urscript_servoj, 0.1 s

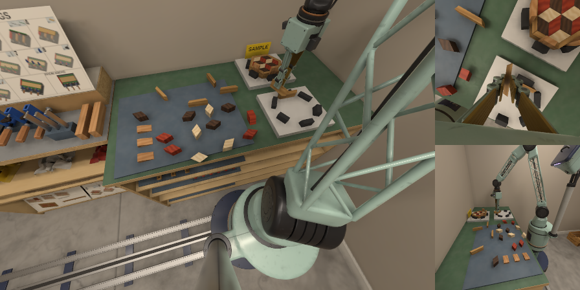R joints 26 17 124 3 39 -48, 538 -241 123, 1 2 -100, 33 -94 -2, 15. Torso joints 23. Base. Head -15 61. Camera 43 193 574, 47 -12 -87, -25 -97 0
servoj([0.4596, 0.2949, 2.1691, 0.0451, 0.6773, -0.8318])
rq_move(234)
set_torso([0.023])
set_base([0.000, 0.000, 0.0000])
set_head([-0.2557, 1.0619])

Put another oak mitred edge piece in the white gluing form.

servoj([0.5374, 0.3040, 2.1560, 0.0010, 0.6849, -0.9364])
rq_move(241)
